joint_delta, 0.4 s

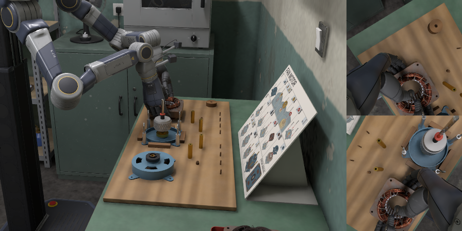R joints 31 48 -72 89 39 -86 139, 531 -60 73, 25 69 -68, 14 -72 -68, 62, tips 15 11 124, 21 86 125, 4 89 126, -12 86 122, -27 84 110. L joints 26 50 -74 88 39 -85 147, 529 29 71, 28 -68 -68, -12 -73 68, 61, tips 15 -11 124, 21 -86 125, 4 -88 125, -12 -87 121, -27 -85 109. Torso joints 645. Base. Camera 717 -1488 643, -10 91 -39, 99 12 2

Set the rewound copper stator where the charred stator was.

R480492506494512526504485t500500500i500488499m500475496r500488500l500500500 L478493508492509529505485t500500500i500515500m501522498r500513500l500500500 B500500500
